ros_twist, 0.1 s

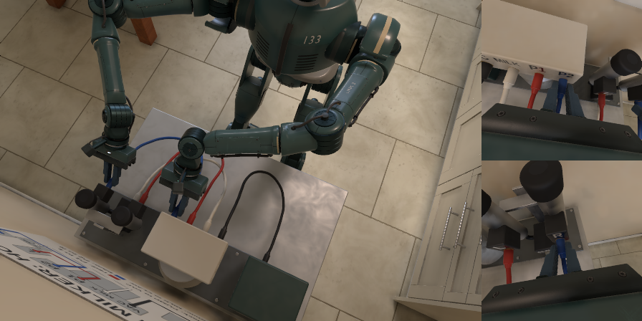R 618 -319 131, 67 1 -74, 1 -100 -1, 16. L 619 -92 185, 67 0 -74, 0 -100 0, 16. Base. Camera 707 131 1072, -30 -13 -94, -42 91 0

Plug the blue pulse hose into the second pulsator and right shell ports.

right_twist: {linear: {x: -0.045, y: 0.003, z: -0.009}, angular: {x: -0.01, y: 0.12, z: 0.00}}
right_gripper: {position: 0.032}
left_twist: {linear: {x: -0.047, y: -0.020, z: -0.009}, angular: {x: 0.05, y: 0.08, z: 0.00}}
left_gripper: {position: 0.032}
cmd_vel: {linear: {x: 0.006, y: -0.001}, angular: {z: 0.01}}
